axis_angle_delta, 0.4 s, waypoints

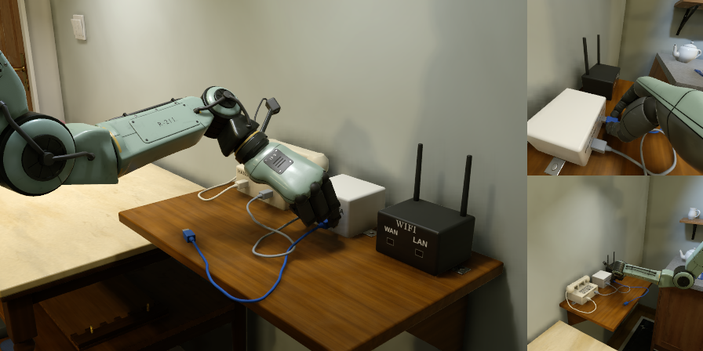R 694 -145 41, 47 -17 -87, -22 -97 7, 3, tips 21 41 148, 21 71 150, 8 54 76, -14 52 67. Camera -55 -674 424, 71 63 -32, 66 -75 -1

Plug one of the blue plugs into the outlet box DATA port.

position: 0.4 0.0 0.0; rotation: 0.01 0.00 -1.00 1.0; gripper: 0.0; thumb: 0.4 2.7 -1.0; index: 0.5 -2.6 -1.1; middle: 0.0 0.0 0.0; ring: 0.0 0.0 0.0
